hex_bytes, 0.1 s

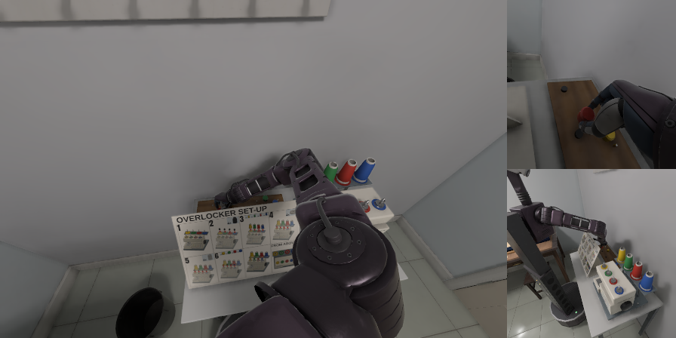R -153 689 401, -17 97 -18, -74 0 67, 12, tips 13 20 104, 13 54 105, 6 37 53, -9 34 48, -18 34 43. Base. Head -45 46. Camera 752, 0 72 69, 100 0 0

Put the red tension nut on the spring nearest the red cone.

7C37A96EF7D67EE84DFFF80080080080080080080180D7F680380A7F47FC80C7F5800800800800800
